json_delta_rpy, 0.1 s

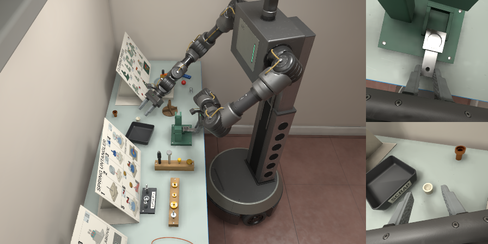R 621 -204 56, 77 29 -57, 35 -94 0, 55. L 356 -6 29, 34 -9 -94, -27 -96 0, 24. Base. Camera 788 1246 1404, -19 -68 -71, -96 26 1

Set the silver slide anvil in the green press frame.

{"left": {"position": {"x": 7.6, "y": -2.1, "z": 0.0}, "grip": 0.00}}
